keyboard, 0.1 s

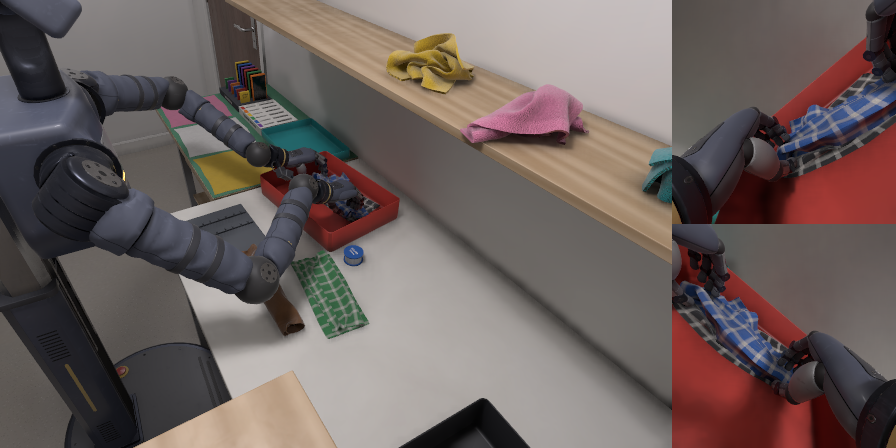R 37 753 1027, 24 94 23, 69 -34 64, 23, tips 15 28 124, 21 66 125, 4 66 125, -13 67 122, -28 69 109. L -46 752 1195, 43 87 23, -77 49 -41, 28, tips 15 -25 125, 21 -68 126, 4 -69 126, -12 -69 122, -28 -71 109. Base. Camera 1588, 1 62 78, 100 -1 0

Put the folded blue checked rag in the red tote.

R> x1 thumb 0 3 0 index 0 -2 0 middle 0 -1 0 ring 0 -2 0 little 0 -2 0 L> x2 thumb 0 -3 0 index 0 3 0 middle 0 2 0 ring 0 2 0 little 0 3 0
